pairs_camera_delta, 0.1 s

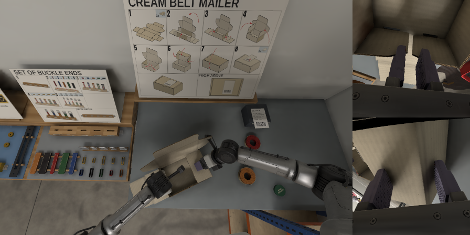R 130 226 763, -47 51 72, 78 -14 61, 63. L -60 306 742, 1 36 93, 40 86 -33, 19. Base. Head -8 69. Camera 886, 0 -36 -93

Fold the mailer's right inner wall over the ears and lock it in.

R: position x=-5 y=+6 z=+9 rotation rx=+6.0 ry=+12.8 rz=-4.4 grip=-5 | L: position x=-2 y=+2 z=+4 rotation rx=-0.1 ry=-0.3 rz=+0.0 grip=+1 | base forward=+0 left=+0 turn_left=+0.0
